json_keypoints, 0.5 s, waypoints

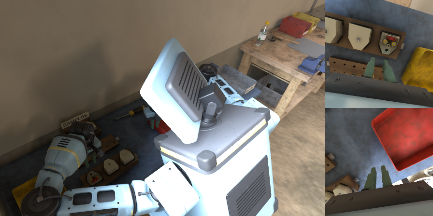R 421 -35 98, 0 0 -100, -30 -95 0, 15. L 435 323 85, -2 -1 -100, -1 100 -1, 22. Base. Camera -166 515 973, 52 -52 -68, -66 -75 7
{"right": {"points": [421.8, -35.8, 218.5, 426.7, -18.5, 98.5, 416.0, -52.1, 98.4]}, "left": {"points": [437.1, 324.3, 205.4, 435.0, 344.6, 85.2, 435.5, 302.3, 85.5]}, "base": [0.0, 0.0, 0.000]}

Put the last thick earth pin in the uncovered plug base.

{"right": {"points": [421.9, -36.3, 218.5, 426.8, -18.5, 98.6, 416.0, -52.1, 98.4]}, "left": {"points": [512.7, 316.9, 198.1, 511.2, 337.6, 78.0, 511.5, 295.3, 78.2]}, "base": [0.0, 0.3, 0.000]}
